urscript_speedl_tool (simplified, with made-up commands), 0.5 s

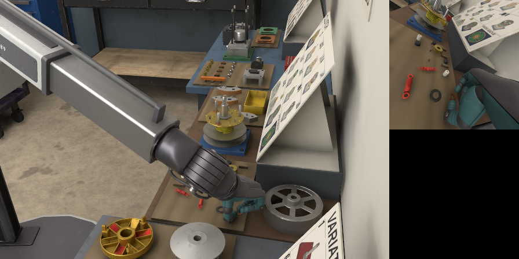R 80 654 737, 4 100 3, 71 -5 71, 6, tips 18 30 104, 18 66 105, 6 36 86, -9 31 78, -18 32 70. Base. Camera 660, -2 50 87, 100 4 0

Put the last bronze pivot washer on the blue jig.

speedl(in_tool([0.003, -0.001, 0.008, 0.00, 0.00, 0.00]), a=5)
rq_move(254)
set_thumb([0.000, 0.009, 0.001])
set_index([0.002, -0.008, 0.000])
set_middle([0.000, 0.000, 0.000])
set_ring([0.000, 0.000, 0.000])
set_little([0.000, 0.000, 0.000])
set_base([0.000, 0.000, 0.000])
